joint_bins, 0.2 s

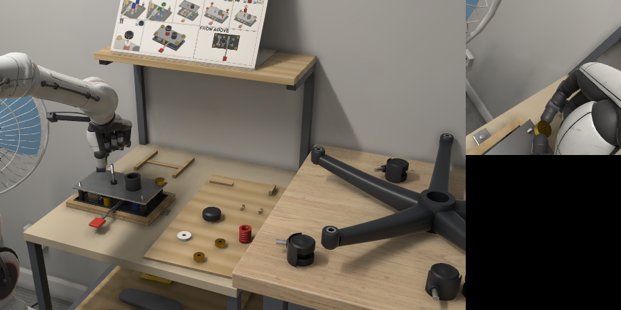R joints -6 2 115 23 34 -56, 607 134 73, 3 3 -100, 87 48 4, 9, tips 25 44 154, 26 85 157, 9 64 89, -14 61 79, -31 60 72. Torso joints 342. Base. Camera -494 -785 785, 81 39 -44, 43 -90 1

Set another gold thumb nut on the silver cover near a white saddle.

128 128 128 128 128 129 0 128 128 128 128 128 128 128 128 128 128 128 128 128 128 128 128 128 128 128
